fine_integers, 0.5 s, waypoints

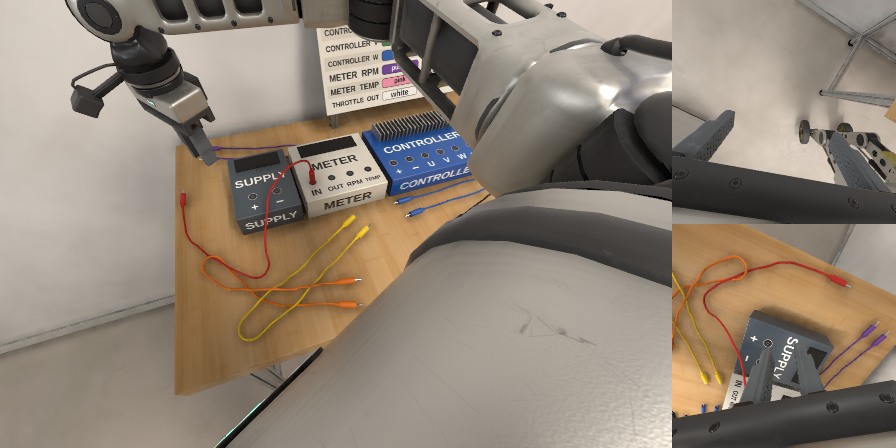R 515 -133 172, 0 -7 -100, 98 18 -1, 25. L 294 428 217, 20 -3 -98, -15 -99 0, 110. Base. Head -43 54. Camera 94 -49 478, 43 -39 -81, -68 -73 0
51503,-13262,17180,19812,23803,-820,2458,29412,42850,21660,31011,-2284,3097,11000,0,0,0,-7452,9495

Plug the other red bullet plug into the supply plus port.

56802,-7479,15946,12142,25005,-2479,2458,29407,42847,21657,31003,-2285,3098,11000,1,-2,-2,-7446,9492
